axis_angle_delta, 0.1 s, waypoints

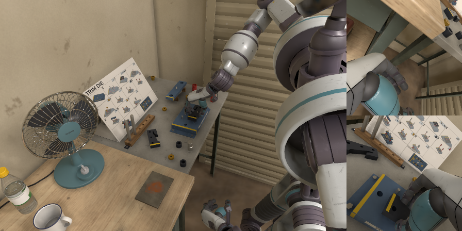R 425 -370 932, 0 -8 -100, 99 -13 1, 32, tips 22 34 153, 30 87 155, 6 84 155. L 221 25 778, -20 -90 -39, -87 -2 49, 40, tips 21 -27 153, 30 -88 155, 6 -88 154. Base. Camera 211 596 1695, 26 -74 -62, -95 -31 -4

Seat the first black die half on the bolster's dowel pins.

right position: -0.1 0.1 -0.7; rotation: -0.85 -0.50 -0.13 0.2; gripper: 1.8; thumb: 0.3 3.1 -1.1; index: -0.1 -2.1 -0.6; middle: 0.0 -1.1 -0.4
left position: -0.1 0.1 0.0; gripper: 4.1; thumb: -0.1 0.0 0.0; index: 0.0 0.0 0.0
base: 0.0 0.0 0.0
